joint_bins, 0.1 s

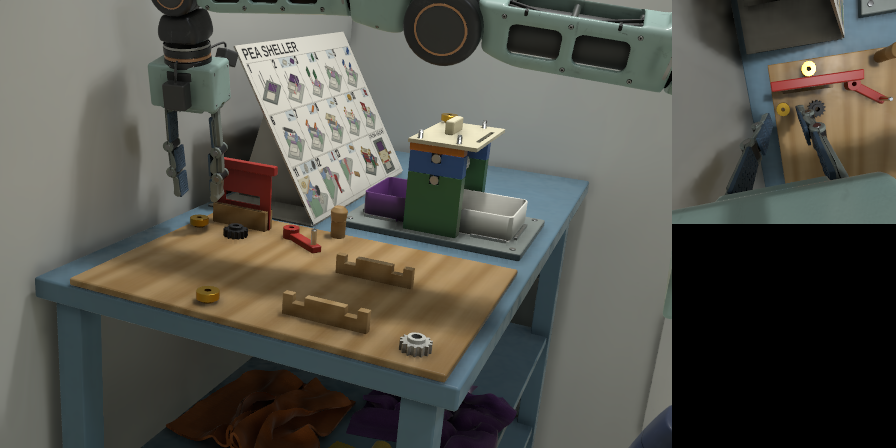R joints -8 78 -17 16 6 86 87, 744 12 940, 2 -19 -98, -99 -12 0, 44. Torso joints 390. Base. Camera 116 995 1262, 36 -88 -31, -91 -40 6

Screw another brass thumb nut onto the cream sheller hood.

128 128 128 129 128 127 128 81 128 128 128 128
